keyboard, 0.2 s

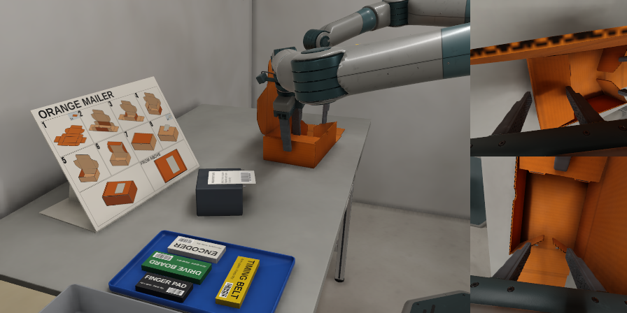R 260 426 1422, -1 100 0, -90 -1 45, 76. L 170 437 1237, 14 95 27, 43 -30 85, 75. Base. Camera 1292, 0 37 93, 100 1 0

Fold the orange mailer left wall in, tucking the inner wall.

L> a2 f15 s2 k5 j3 x18
